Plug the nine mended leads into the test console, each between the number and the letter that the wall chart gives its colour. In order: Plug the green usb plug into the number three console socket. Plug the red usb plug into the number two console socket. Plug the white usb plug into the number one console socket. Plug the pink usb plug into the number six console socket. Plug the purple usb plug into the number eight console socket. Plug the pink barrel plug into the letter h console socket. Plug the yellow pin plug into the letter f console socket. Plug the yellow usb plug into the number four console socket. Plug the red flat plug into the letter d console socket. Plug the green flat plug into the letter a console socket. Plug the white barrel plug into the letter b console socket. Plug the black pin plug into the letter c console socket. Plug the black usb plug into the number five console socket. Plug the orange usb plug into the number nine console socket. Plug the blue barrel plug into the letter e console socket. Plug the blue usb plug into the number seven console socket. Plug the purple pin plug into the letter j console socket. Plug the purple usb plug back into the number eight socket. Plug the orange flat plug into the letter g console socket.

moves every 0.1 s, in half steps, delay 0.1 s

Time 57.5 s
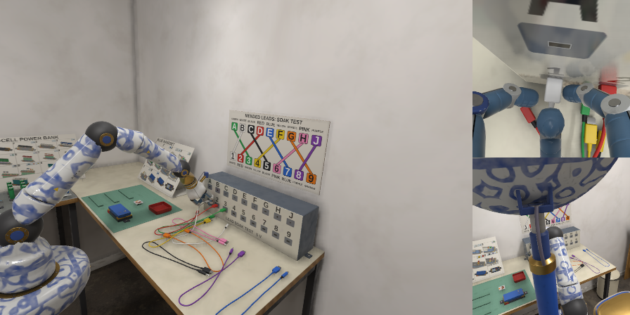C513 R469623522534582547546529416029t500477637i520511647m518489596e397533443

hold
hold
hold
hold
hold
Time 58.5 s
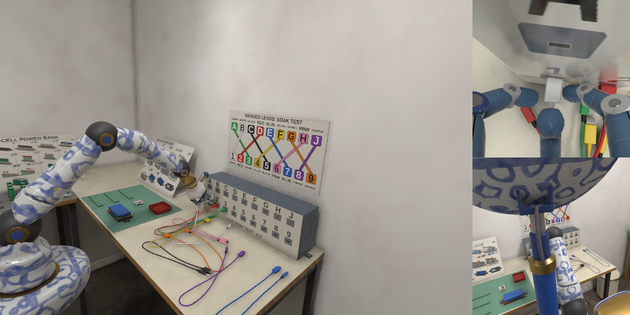C513 R469623522534582547546529416029t500477637i520511647m518489596e397533443

hold
hold
hold
hold
hold
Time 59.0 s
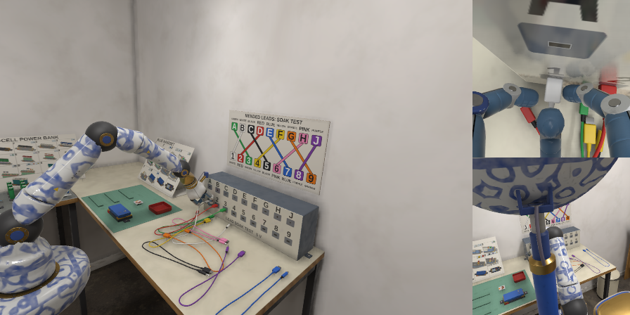C513 R469623522534582547546529416029t500477637i520511647m518489596e397533443

hold
hold
hold
hold
hold
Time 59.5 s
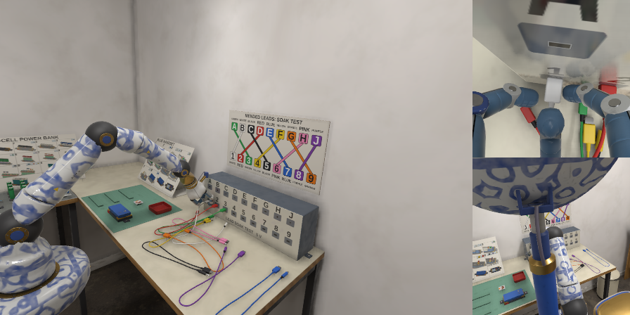C513 R469623522534582547546529416029t500477637i520511647m518489596e397533443

hold
hold
hold
hold
hold
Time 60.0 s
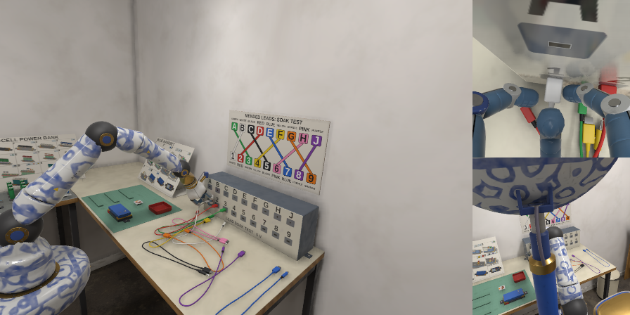C513 R469623522534582547546529416029t500477637i520511647m518489596e397533443

hold
hold
hold
hold
hold
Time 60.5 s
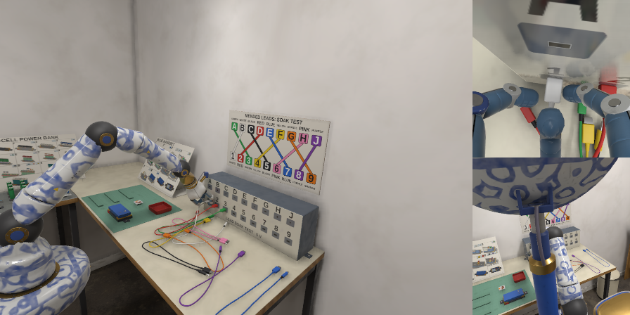C513 R469623522534582547546529416029t500477637i520511647m518489596e397533443

hold
hold
hold
hold
hold
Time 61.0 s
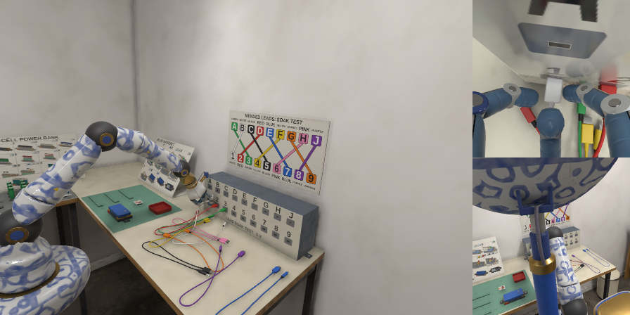C513 R469623522534582547546529416029t500477637i520511647m518489596e397533443

hold
hold
hold
hold
hold
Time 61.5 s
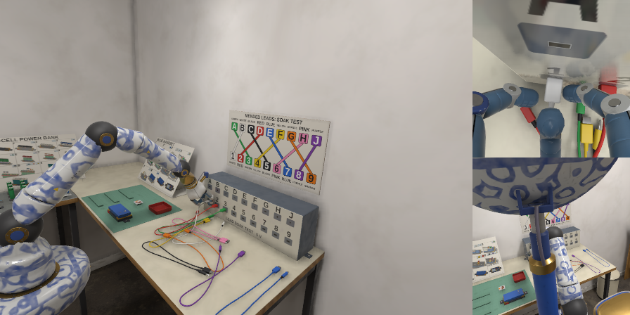C513 R469623522534582547546529416029t500477637i520511647m518489596e397533443

hold
hold
hold
hold
hold
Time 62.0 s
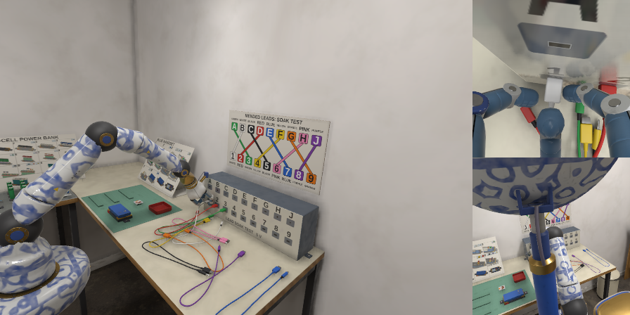C513 R469623522534582547546529416029t500477637i520511647m518489596e397533443

hold
hold
hold
hold
hold
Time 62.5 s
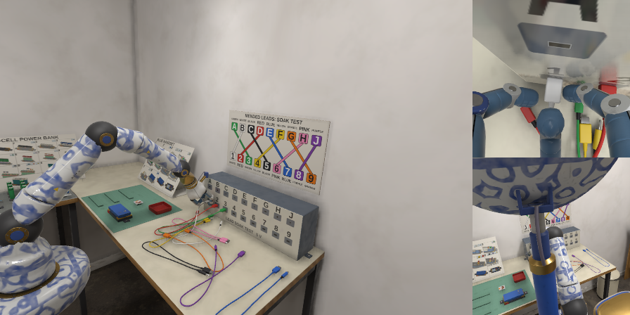C513 R469623522534582547546529416029t500477637i520511647m518489596e397533443

hold
hold
hold
hold
hold
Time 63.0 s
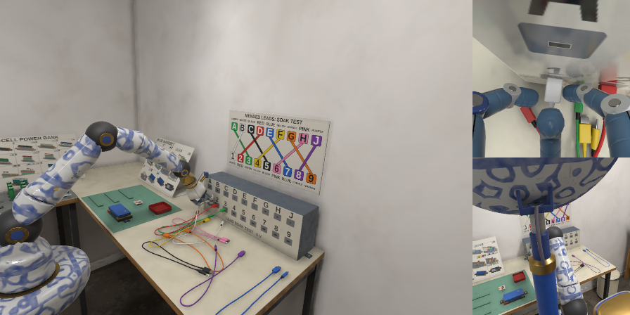C513 R469623522534582547546529416029t500477637i520511647m518489596e397533443

hold
hold
hold
hold
hold
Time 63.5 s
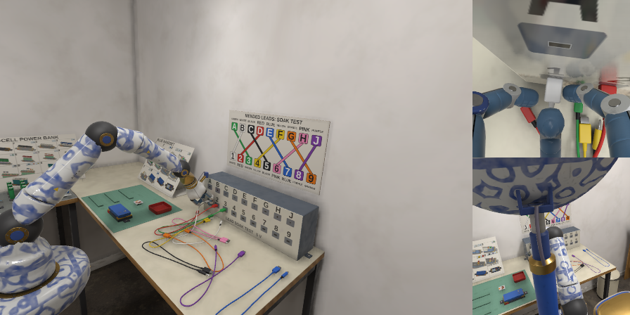C513 R469623522534582547546529416029t500477637i520511647m518489596e397533443

hold
hold
hold
hold
hold
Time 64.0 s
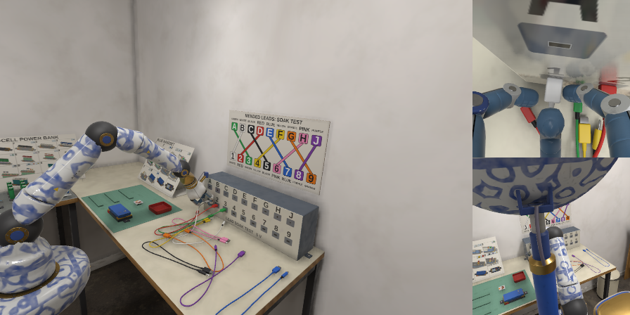C513 R469623522534582547546529416029t500477637i520511647m518489596e397533443

hold
hold
hold
hold
hold
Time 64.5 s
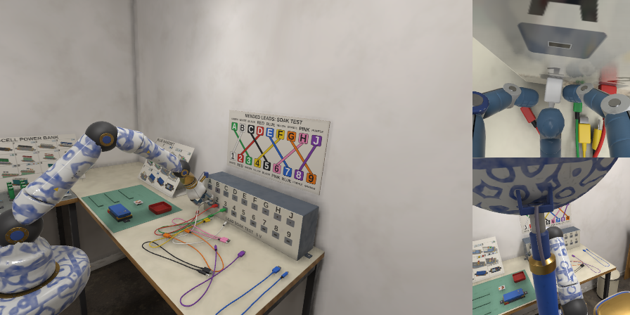C513 R469623522534582547546529416029t500477637i520511647m518489596e397533443

hold
hold
hold
hold
hold
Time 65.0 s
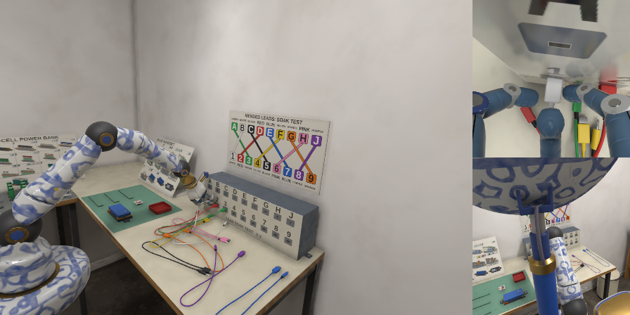C513 R469623522534582547546529416029t500477637i520511647m518489596e397533443

hold
hold
hold
hold
hold
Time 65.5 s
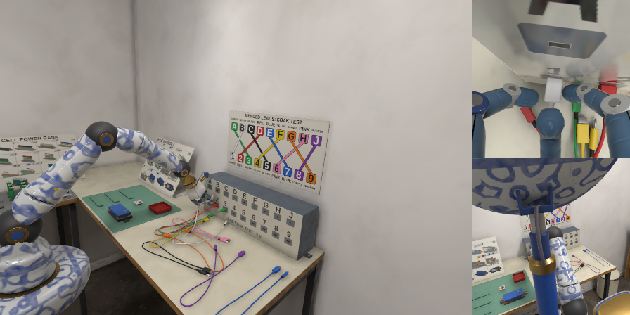C513 R469623522534582547546529416029t500477637i520511647m518489596e397533443

hold
hold
hold
hold
hold
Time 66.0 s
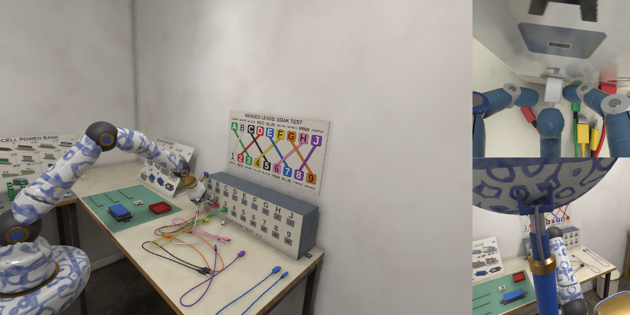C513 R469623522534582547546529416029t500477637i520511647m518489596e397533443

hold
hold
hold
hold
hold
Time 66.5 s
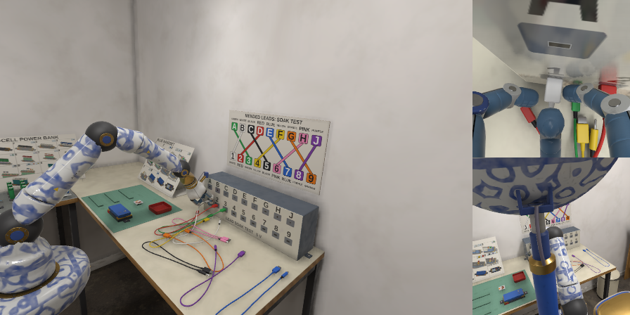C513 R469623522534582547546529416029t500477637i520511647m518489596e397533443

hold
hold
hold
hold
hold
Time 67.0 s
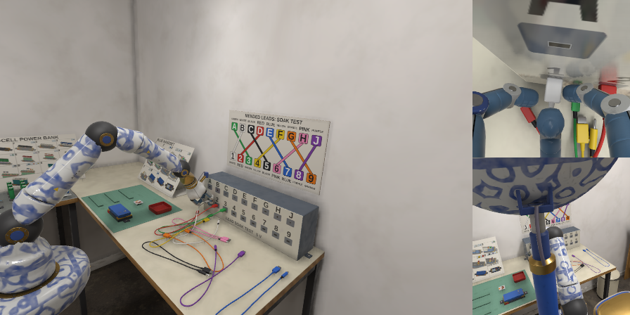C513 R469623522534582547546529416029t500477637i520511647m518489596e397533443

hold
hold
hold
hold
hold
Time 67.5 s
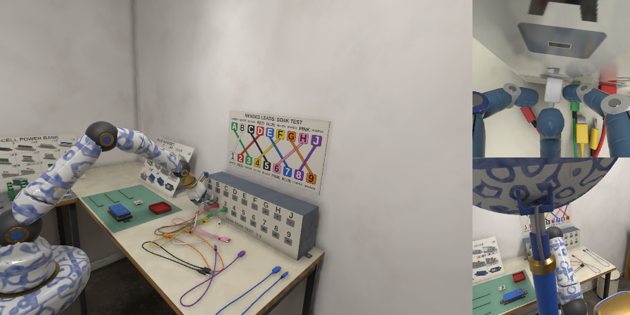C513 R469623522534582547546529416029t500477637i520511647m518489596e397533443

hold
hold
hold
hold
hold
